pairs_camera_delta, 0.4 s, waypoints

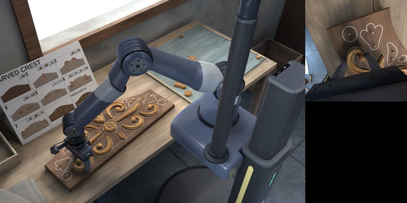R -276 240 1314, -1 72 70, -74 -48 48, 59. Base. Camera 1136, 0 -71 -70

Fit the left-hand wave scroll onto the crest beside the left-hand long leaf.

position x=+0 y=-1 z=+0 grip=+15 | base forward=+0 left=+0 turn_left=+0.0
